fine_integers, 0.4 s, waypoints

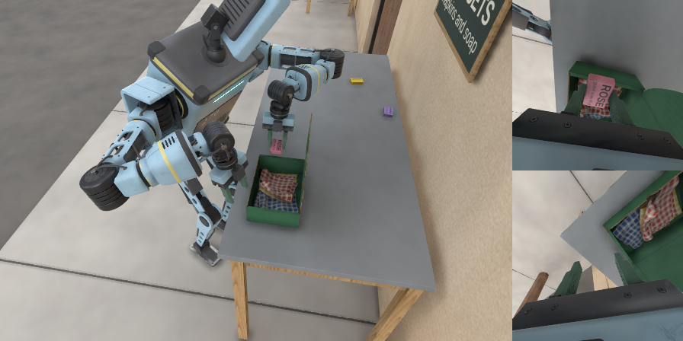R 423 -287 204, 17 9 -98, -1 100 9, 60. L 359 32 134, 7 -16 -98, 89 45 -1, 41. Base. Camera 861 -796 973, -41 57 -71, 81 58 0
42298,-28721,20433,6,29632,1373,6037,35943,3226,13359,15728,25434,-1473,4142,0,0,0

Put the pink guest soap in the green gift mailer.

42288,-28709,20434,4,29631,1381,6037,38967,-3339,11541,15315,24543,-2193,3908,-5,-7,0
